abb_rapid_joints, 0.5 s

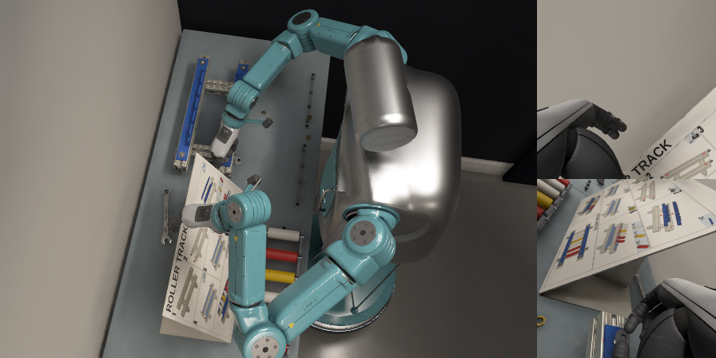R joints 54 41 -70 111 55 -54 5, 429 -77 865, 0 0 -100, 49 87 0, 5, tips 18 32 107, 18 59 108, 7 44 65. L joints 71 49 -32 134 64 -115 59, 419 236 1142, 0 0 -100, -100 0 0, 96, tips 15 12 123, 21 -106 124, 4 -106 125. Torso joints 329. Base. Camera 262 657 2365, 2 -42 -91, -99 -14 4
T_ROB_R: MoveAbsJ [53.6,40.5,-70.3,110.7,54.7,-54.4,4.6], vmax, fine, tool0;
T_ROB_R: g_MoveTo 5.0;
T_ROB_R: Set_thumb [17.9,31.6,106.6];
T_ROB_R: Set_index [18.1,59.5,107.9];
T_ROB_R: Set_middle [6.6,43.7,65.1];
T_ROB_L: MoveAbsJ [70.6,49.3,-32.1,134.5,64.3,-115.3,59.4], vmax, fine, tool0;
T_ROB_L: g_MoveTo 96.0;
T_ROB_L: Set_thumb [15.2,12.0,123.1];
T_ROB_L: Set_index [21.2,-105.7,124.2];
T_ROB_L: Set_middle [4.1,-106.2,125.3];
Set_torso [328.6];
Set_base [0.0,0.0,0.0];

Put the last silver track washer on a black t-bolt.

T_ROB_R: MoveAbsJ [53.2,40.4,-70.4,110.2,54.3,-53.9,4.3], vmax, fine, tool0;
T_ROB_R: g_MoveTo 1.7;
T_ROB_R: Set_thumb [17.9,32.7,105.4];
T_ROB_R: Set_index [18.5,55.6,106.1];
T_ROB_R: Set_middle [6.6,43.7,65.0];
Set_base [-0.2,-0.2,0.0];
